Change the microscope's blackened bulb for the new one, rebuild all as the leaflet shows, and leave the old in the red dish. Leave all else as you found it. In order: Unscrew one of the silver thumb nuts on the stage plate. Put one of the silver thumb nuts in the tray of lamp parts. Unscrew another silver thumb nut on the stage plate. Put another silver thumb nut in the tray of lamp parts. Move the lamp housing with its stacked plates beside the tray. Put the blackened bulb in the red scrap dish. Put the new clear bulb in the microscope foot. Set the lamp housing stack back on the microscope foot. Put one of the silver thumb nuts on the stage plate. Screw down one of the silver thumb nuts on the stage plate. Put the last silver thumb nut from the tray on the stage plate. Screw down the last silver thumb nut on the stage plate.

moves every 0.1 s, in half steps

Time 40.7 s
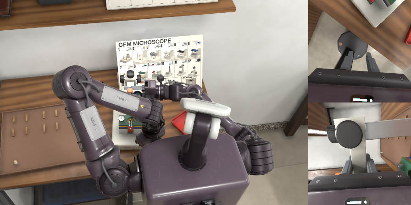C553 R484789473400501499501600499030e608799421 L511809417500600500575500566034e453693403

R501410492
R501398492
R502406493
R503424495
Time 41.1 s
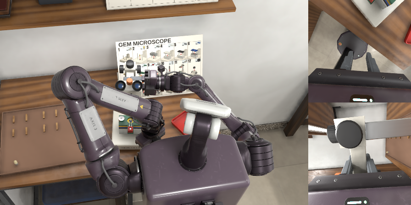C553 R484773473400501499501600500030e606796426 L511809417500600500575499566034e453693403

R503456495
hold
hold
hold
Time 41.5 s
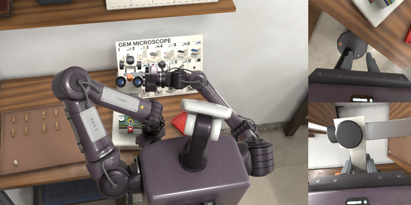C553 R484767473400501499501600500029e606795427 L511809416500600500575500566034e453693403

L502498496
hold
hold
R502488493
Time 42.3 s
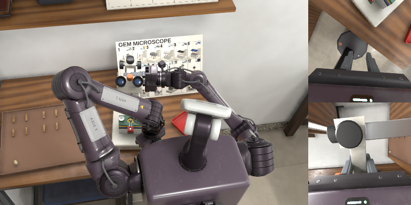C553 R484766472400501499501600500029e606795427 L511809417500600500575500566034e453693403

R568492500e550494489
R596492503e565496482
R606492503e568494477
R611492505e570490473
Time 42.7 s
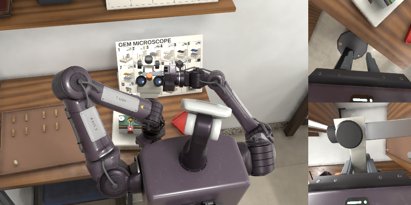C553 R502766474400501499501600501029e620794422 L511809416500600500575500566034e453693403

R608492504 L497498500
R606494506 L482502519
R605492504 L465502543
R606494506 L451504561500498500500
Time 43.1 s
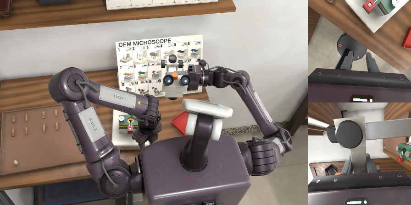C553 R529766475400500499500600501029e634791415 L507809423500600500575500566034e450694402

R605494504 L444506572
R606494506 L441506577500498500500e470528504
R608492504 L441504577e472530507
R608492504 L439506574501496502500e485522510
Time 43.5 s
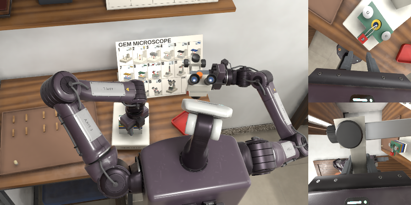C553 R553766477400500499500600501029e647785407 L494811441501600499574500567034e444699402

R605494504 L441504574
R606494503 L445504569e492526516
R606492503 L450504562502498499500e491530517
R605492504 L459504548e500520516
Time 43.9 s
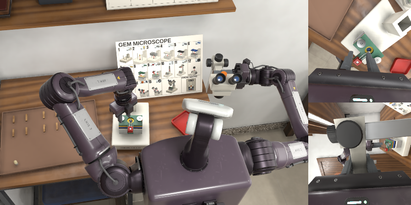C553 R574766478400500498500600501029e656776401 L484812455501600500573500568034e441704404

R605492504 L469502532e508510514
R601494502497500500500 L486498514e509506511
R592492501 L494498502
R574490500
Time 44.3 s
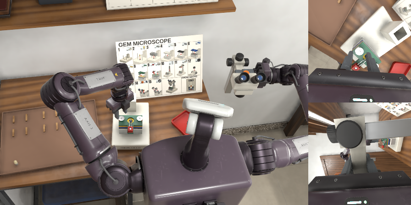C553 R598766480400500498500600501029e662760400 L480813460500600500573500569034e441705405

R552490498
R526490495
hold
hold
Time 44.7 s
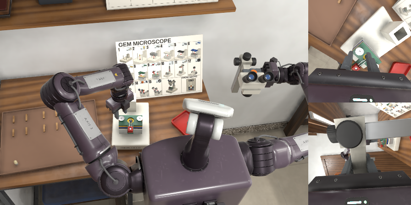C553 R603766481400500498500600501029e663753400 L480813460501600500573500569034e441705405

hold
hold
hold
L498498494
L499498493
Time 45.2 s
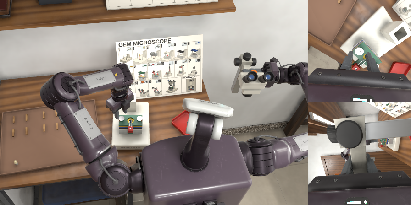C553 R603766481400500498500600500029e663753400 L480813460500600500573500569034e441705405

hold
hold
L496518495500494500500
L496538495500492500500
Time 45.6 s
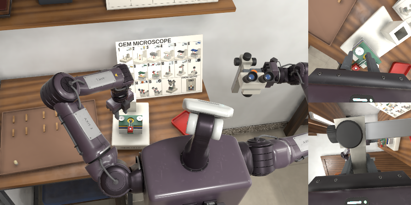C553 R603766481400500498500600500029e663753400 L480814460500600500571500570034e441706406

L496540495500494500500
L498530497
L499516496
hold
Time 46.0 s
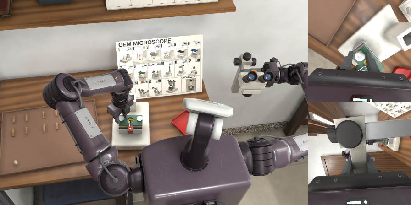C553 R603766481400500498500600500029e663753400 L480822460500600500570500572034e442710408

hold
hold
hold
L498498497500488500466
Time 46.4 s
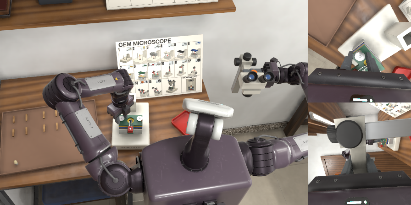C553 R603766481400500498500600500029e664753400 L480821460500600500570500572034e442710408

L498498497500472500500
L498498497500438500500e482538506
L496498495500402500500e469562506
L496500495500386500500
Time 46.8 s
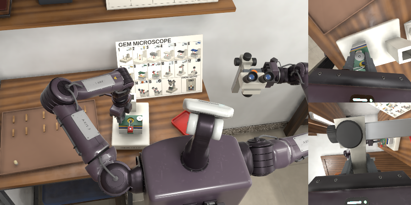C553 R604766481400500498500600500029e664753400 L481821460500600499530501595024e437717409

L496500495502384499500
L496500495503384500500
R495492491 L496500495500382500500e497520505
L496500495500382500500
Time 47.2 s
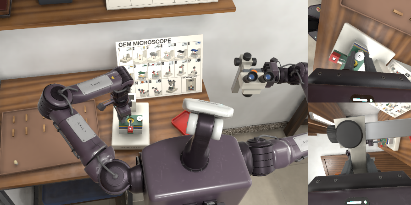C553 R603766481400500498500600500029e664753400 L481821460500600500454500589023e434723408

L496500495500384500500e499516506
L496500495500384500500
L496500495500384500500
L496500495500382500500e505504506
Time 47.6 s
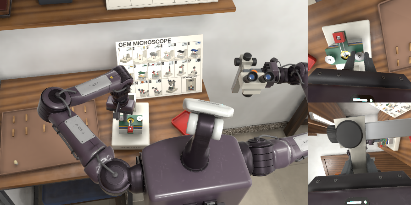C553 R604766481400500498500600500029e664753400 L481821460500600500400500509023e432727408

L496500495500382500500
L496500495500384500500e508500507
L496500495500384500500e508498507
L496500495500382500500e507496505
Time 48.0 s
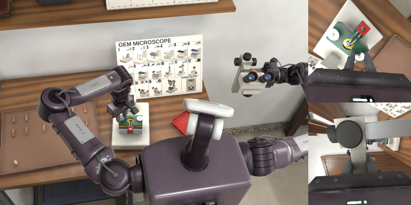C553 R604766481400500498500600500029e663753400 L481821460500600500430500428023e432727408

L496500495500382500500
L496500495500384500500e508498507
L496500495500384500500
L496500495500384500500e508498507
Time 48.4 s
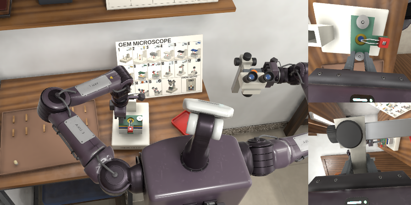C553 R604766481400500498500600500029e663753400 L481821460500600500513500401023e432727408

L496500495500382500500e512494509
L496500495500382500500
L496500495500384500500e509500508
L496500495500384500500
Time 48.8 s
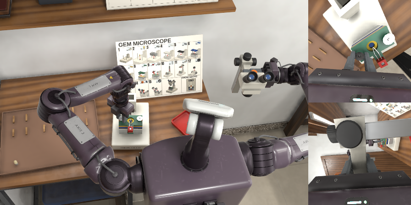C553 R603766481400500498500600500029e663753400 L481821460500600500585500448023e432727408

L496500495500384500500e502512506
L496500495500384500500e502512506
L496500495500390500500e508498507
L496500495500432500500
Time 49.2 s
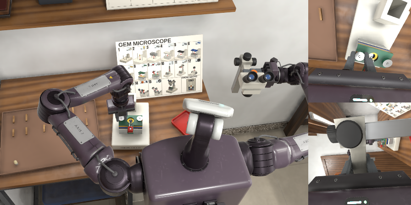C553 R603766481400500498500600500029e663753400 L481821460500600500595500531023e432728408

L496500495500478500500
L496500495500496500500
hold
hold
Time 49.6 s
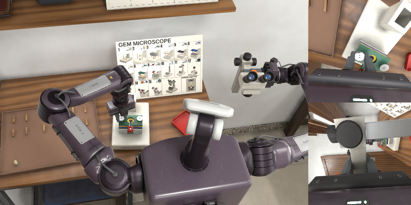C553 R604766481400500498500600500029e663753400 L481821460500600500591500541023e432728408

L496500495500512500515
L496500495500528500510
L496500495500564500500e509486505
L496500495500600500500
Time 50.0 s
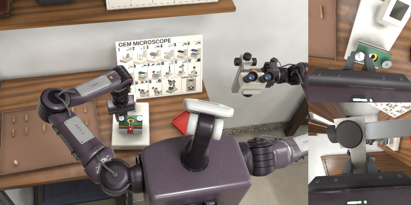C553 R604766481400500498500600500029e663753400 L481821460500600500596500527023e432726408

L496500495500616500500e516478508
L496498495500620500500
L499496496500618500500e519476508
L499498496500618500500
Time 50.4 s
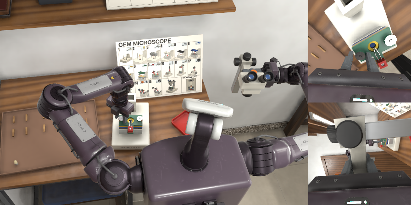C553 R603766481400500498500600500029e663753400 L480821460500600500576500435033e434721408

L498498497502618499500
L498498497502616499500
L498498497500616500500e511494507
L496498495500616500500e506504508
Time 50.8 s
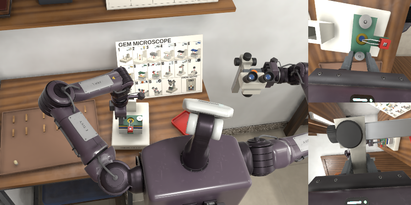C553 R604766481400500498500600500029e664753400 L480821460500600500497500400033e436718408

L499498496500616500500
L498498497501618502500e505504506
L499498496502618499500
L496498495500616500500e504504505
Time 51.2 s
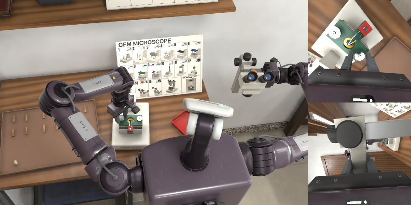C553 R603766481400500498500600500029e664753400 L481821460500600500420500440033e436718408

L496498495500616500500
L496498495500616500500e505506506
L498498497502618499500
L498500497502618499500e504504505
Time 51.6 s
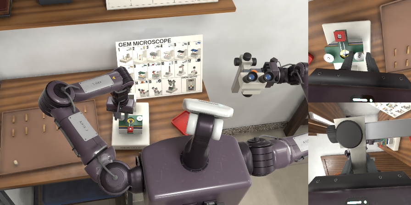C553 R603766481400500498500600500029e664753400 L480821460500600500401500513033e436718408

L498498494500616500500
L498498494500616500500e505502506
L498498497500618500500
L498498497500616500500e505504506
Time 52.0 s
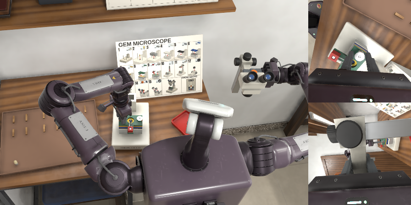C553 R603766481400500498500600500029e664753400 L480821460500600500458500591033e436718408

L498498497500616500500
L496500495500616500500
L499498496502618499500
L498498494500610500500
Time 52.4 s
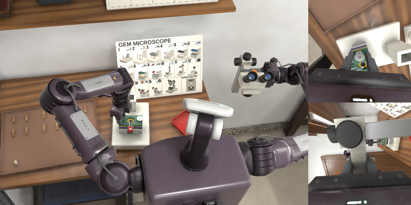C553 R603766481400500498500600500029e664753400 L480821460500600500545500589033e438715408

L496498495500568500500
hold
L496498495500502500500
hold
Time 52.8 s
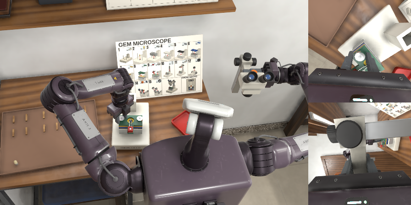C553 R603766481400500498500600500029e664753400 L480821460500600500569500572033e439714408

L499498496
L499498496
L499498496500494500467
L496498495500486500500
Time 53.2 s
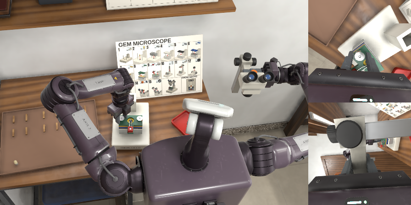C553 R603766481400500498500600500029e664753400 L480821460500600500568500573033e439714408

L496498495502458499500
L498498497502416499500
L496498495500392500500
L496498495500384500500
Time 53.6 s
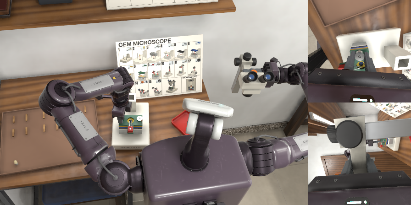C553 R603766481400500498500600500029e664753400 L480821460500600500519500598023e436718408

L496500495500384500500
L496498495500384500500
L496498495500382500500
L496498495502382499500e499520506
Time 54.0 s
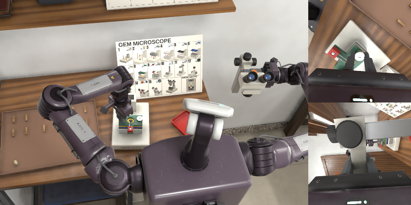C553 R604766481400500498500600500029e664753400 L480821460500600500427500569023e434724408

L496498495502382499500
L496500495500384500500
L496500495500384500500e505504506
L496500495500384500500
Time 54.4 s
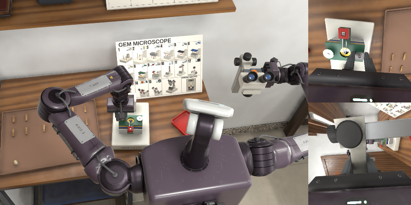C553 R604766481400500498500600500029e664753400 L481821460500600500401500487023e433726408

L496500495500382500500e508498507
L495498497500382500500e508498507
L495500497500384500500e504502505
L495500497500384500500e508496507
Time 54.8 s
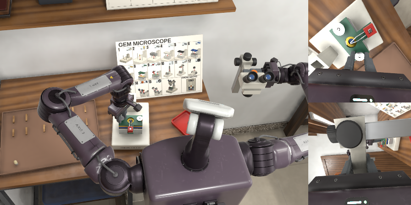C553 R604766481400500498500600500029e663753400 L481821460500600500439500421023e432727408

L495500497500382500500
L495500497500382500500e508498507
L495500497500382500500
L495500497500384500500e508500507
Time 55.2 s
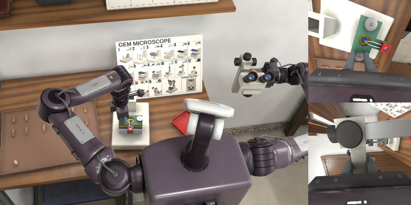C553 R604766481400500498500600500029e663753400 L481821460500600500534500406023e432727408

L493500495500384500500e511494507
L495500494500382500500e509502508
L495500494500382500500e508498507
L495500494500384500500e509500508
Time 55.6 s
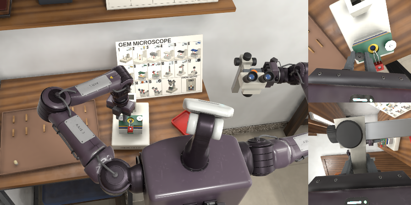C553 R604766481400500498500600500029e663753400 L481821460500600500595500468023e432726408

L495500494500384500500e503514508
L495500494500382500500e499522506
L495500494500410500500e502516506
L495500494500458500500
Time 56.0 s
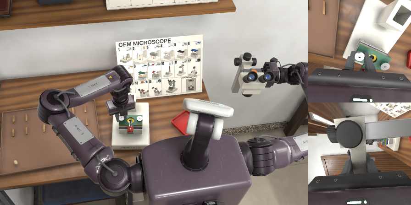C553 R604766481400500498500600500029e663753400 L481821460500600500592500539023e431729408

L496500495500488500500
hold
hold
L496500495500512500515
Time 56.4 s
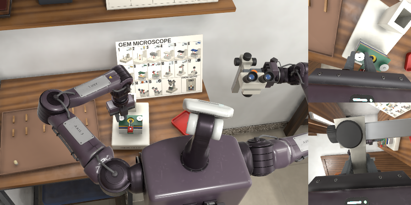C553 R604766481400500498500600500029e663753400 L481821460500600500591500542023e432729408

L495500494500528500510
L495500494500564500500
L495500494500600500500e513484507
L495500494500616500500e517478509
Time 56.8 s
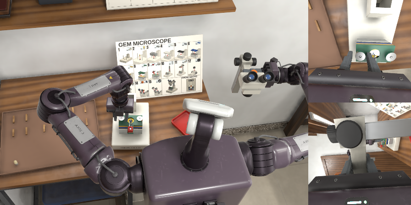C553 R603766481400500498500600500029e663753400 L480821460500600500599500485038e432727408

L499496496500618500500e517478509
L500496497500616500500
L500498497500616500500
L499498496500618500500e519476508
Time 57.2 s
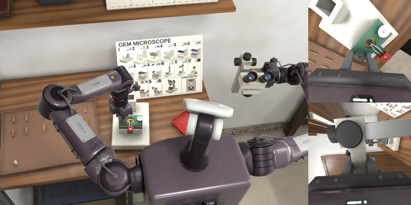C553 R603766481400500498500600500029e663753400 L480821460500600500550500414033e434723408

L498498494500618500500
L496498495502616499500
L496498495502616499500e508494504
L498498497502616499500
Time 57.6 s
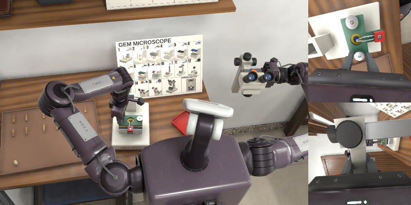C553 R603766481400500498500600500029e664753400 L480821460500600500464500407033e436719408

L498498497500616500500e506504508
L498498497501618502500
L496498495500618500500e505502506
L498498494500616500500
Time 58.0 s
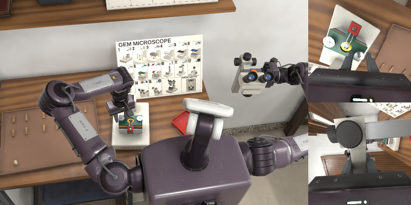C553 R603766481400500498500600500029e664753400 L480821460500600500409500460033e436718408

L498498497502616499500e504504505
L498498497502618499500
L496498495500616500500e505506506
L499498496500616500500
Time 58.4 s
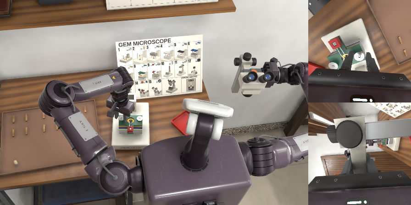C553 R603766481400500498500600500029e664753400 L480821460500600500416500555033e436718408

L499500496500616500500e505506506
L498498497500618500500
L496498495500616500500e505504506
L496498495502616499500
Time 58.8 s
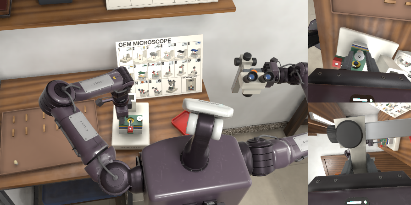C553 R604766481400500498500600500029e664753400 L480821460500600500479500598033e436718408

L496500495500618500500
L498498497500618500500
L499498496500608500500
L498498494500566500500
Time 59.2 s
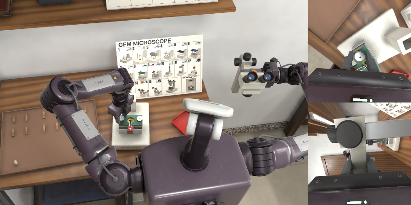C553 R604766481400500498500600500029e664753400 L481821460500600500566500575033e439714408

L496498495500522500500
L496498495
hold
hold
hold
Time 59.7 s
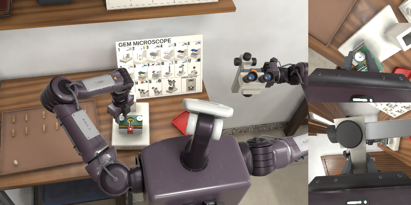C553 R603766481400500498500600500029e664753400 L480821460500600500569500572033e439714408

L499498496500490500467
L498498497500474500500
L498498497502438499500
L496498495502402499500
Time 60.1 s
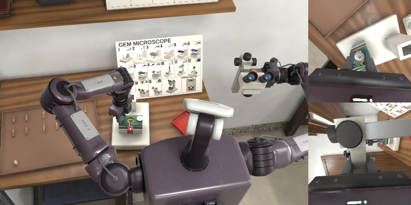C553 R604766481400500498500600500029e664753400 L480821460500600500549500587026e438715408

L496500495500386500500
L496500495500384500500
L499500496500384500500
L499500496500384500500e497520505
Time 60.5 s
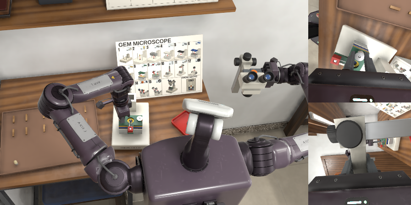C553 R603766481400500498500600500029e664753400 L480821460500600500455500589023e435721408

L498500497502382499500
L498500497502382499500
L498500497500382500500
L498500497500382500500e502512506
